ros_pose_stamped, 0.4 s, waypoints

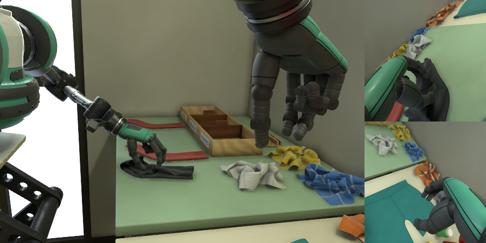R 503 -380 278, -1 1 -100, 89 45 0, 49, tips 15 15 125, 23 79 126, 6 79 126, -10 40 66, -22 39 59. L 404 104 26, 30 -12 -95, -90 30 -32, 30, tips 16 -26 123, 23 -72 125, 6 -71 124, -10 -40 65, -22 -39 59. Base. Camera 312 -685 377, 22 94 -26, 98 -21 4
right_pose: {position: {x: 0.5031, y: -0.3799, z: 0.2782}, orientation: {x: -0.526, y: -0.851, z: -0.001, w: 0.004}}
right_gripper: {position: 0.0493}
right_thumb: {thumb_x: 0.0151, thumb_y: 0.0148, thumb_z: 0.1247}
right_index: {index_x: 0.0233, index_y: 0.0789, index_z: 0.1255}
right_middle: {middle_x: 0.0062, middle_y: 0.0793, middle_z: 0.1255}
right_ring: {ring_x: -0.0101, ring_y: 0.0404, ring_z: 0.0658}
right_little: {little_x: -0.0217, little_y: 0.0389, little_z: 0.0594}
left_pose: {position: {x: 0.4045, y: 0.1040, z: 0.0264}, orientation: {x: -0.575, y: 0.802, z: -0.138, w: 0.089}}
left_gripper: {position: 0.0303}
left_thumb: {thumb_x: 0.0156, thumb_y: -0.0259, thumb_z: 0.1232}
left_index: {index_x: 0.0231, index_y: -0.0718, index_z: 0.1251}
left_middle: {middle_x: 0.0061, middle_y: -0.0707, middle_z: 0.1243}
left_ring: {ring_x: -0.0100, ring_y: -0.0402, ring_z: 0.0651}
left_little: {little_x: -0.0216, little_y: -0.0393, little_z: 0.0587}
base: {forward: 0.0000, left: 0.0000, turn_left: 0.000}

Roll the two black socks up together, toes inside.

right_pose: {position: {x: 0.5035, y: -0.3802, z: 0.2777}, orientation: {x: -0.526, y: -0.851, z: -0.001, w: 0.003}}
right_thumb: {thumb_x: 0.0153, thumb_y: 0.0145, thumb_z: 0.1247}
right_middle: {middle_x: 0.0062, middle_y: 0.0789, middle_z: 0.1255}
right_ring: {ring_x: -0.0102, ring_y: 0.0405, ring_z: 0.0655}
right_little: {little_x: -0.0213, little_y: 0.0383, little_z: 0.0587}
left_pose: {position: {x: 0.4064, y: 0.1036, z: 0.0204}, orientation: {x: -0.583, y: 0.811, z: -0.043, w: 0.022}}
left_gripper: {position: 0.0128}
left_thumb: {thumb_x: 0.0156, thumb_y: -0.0356, thumb_z: 0.1218}
left_index: {index_x: 0.0231, index_y: -0.0640, index_z: 0.1240}
left_middle: {middle_x: 0.0061, middle_y: -0.0639, middle_z: 0.1231}
left_ring: {ring_x: -0.0100, ring_y: -0.0403, ring_z: 0.0621}
left_little: {little_x: -0.0212, little_y: -0.0393, little_z: 0.0565}
base: {forward: -0.0001, left: 0.0000, turn_left: 0.000}
